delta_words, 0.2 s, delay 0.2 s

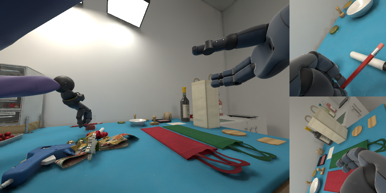R 136 -79 196, -64 7 77, 72 40 57, 83, tips 17 -11 104, 26 92 107, 7 92 107. L -303 96 480, -2 100 -1, -15 -1 -99, 1, tips 17 -31 105, 26 -48 106, 7 -48 106. Camera 145, 0 -8 100, 100 0 0

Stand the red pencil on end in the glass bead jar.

R right 0 tipaway 0 L left 4 up 75 away 14 tipaway 3 cw 1 tipleft 12 close 1t502484494i500512494m500506497
